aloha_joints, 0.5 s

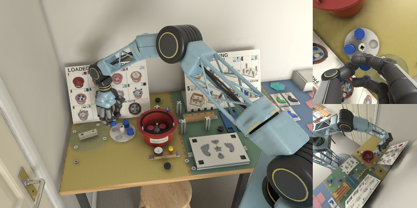R joints 20 64 18 63 -16 61 -93, 878 -156 76, -9 6 -99, 1 100 6, 29, tips 0 -26 175, 30 -20 143, 0 26 178, -30 -20 143. Torso joints 560. Camera 137 536 974, 43 -64 -64, -85 -53 -4
[0.356, 1.117, 0.310, 1.108, -0.276, 1.060, -1.616, 0.19, 0.000, -0.026, 0.175, 0.030, -0.020, 0.143, 0.000, 0.026, 0.178, -0.030, -0.020, 0.143, 0.560]

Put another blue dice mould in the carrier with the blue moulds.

[0.355, 1.125, 0.308, 1.110, -0.278, 1.051, -1.616, 0.09, 0.000, -0.019, 0.173, 0.030, -0.020, 0.143, 0.000, 0.015, 0.174, -0.030, -0.021, 0.143, 0.560]
